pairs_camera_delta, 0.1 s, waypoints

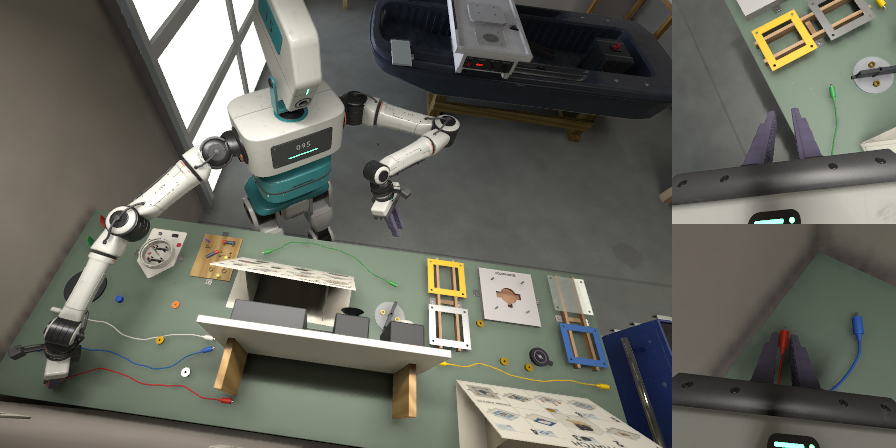R -811 449 953, -51 70 50, -37 -70 61, 18. L 213 19 1141, 37 66 66, -45 74 -49, 25. Base. Camera 1112, 6 -53 -85

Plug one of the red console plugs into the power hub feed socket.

R: position x=+0 y=+3 z=+2 rotation rx=+0.0 ry=+0.3 rz=-0.9 grip=-18 | L: position x=-1 y=+0 z=-1 rotation rx=-0.4 ry=+0.2 rz=+0.3 | base forward=+1 left=+0 turn_left=+0.0
